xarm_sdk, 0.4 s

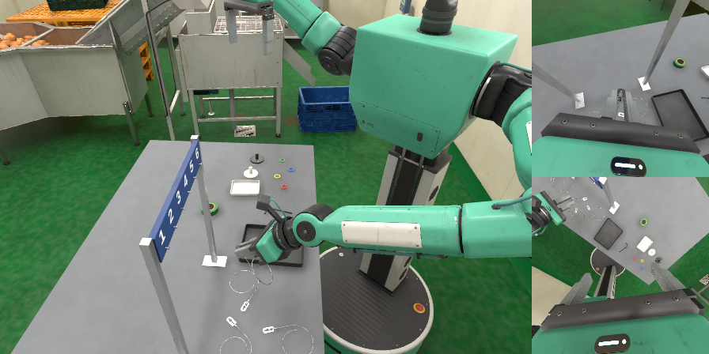R 425 -267 620, 0 0 -100, 0 -100 0, 110. L 646 -65 244, 35 -68 -64, -93 -33 -16, 13. Camera 963 351 864, -54 -57 -62, -72 69 -1
right.set_servo_cartesian([425.4, -267.3, 620.4, -179.8, 0.2, -0.1])
right.set_gripper_position(850)
left.set_servo_cartesian([646.4, -65.2, 244.3, -166.2, -48.4, -80.9])
left.set_gripper_position(103)

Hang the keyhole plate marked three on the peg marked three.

right.set_servo_cartesian([425.5, -266.5, 620.6, -179.9, 0.1, -0.1])
left.set_servo_cartesian([665.5, -69.2, 299.2, -162.2, -64.5, -77.3])
left.set_gripper_position(1)
